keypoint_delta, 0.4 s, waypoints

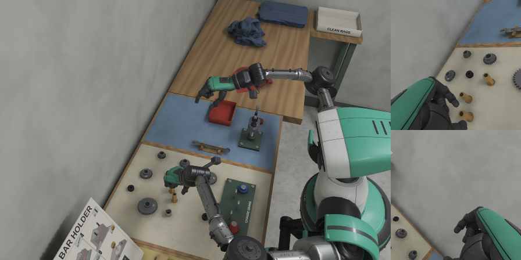R 70 848 1023, -47 88 -2, -88 -47 -4, 29, tips 15 16 124, 15 77 126, 6 43 75, -10 40 66, -22 39 59. L -16 1055 780, 0 100 0, 65 0 -76, 15, tips 15 -26 125, 15 -68 126, 6 -43 75, -10 -40 67, -21 -39 59. Base. Camera 1142, 3 70 72, 100 -4 0

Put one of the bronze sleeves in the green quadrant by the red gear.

R500500500504502500496497499t500500500i500500500m500500500r500500500l500500500 L488501501514499511488499490t500500500i500500500m500500500r500500500l500500501 B500500500
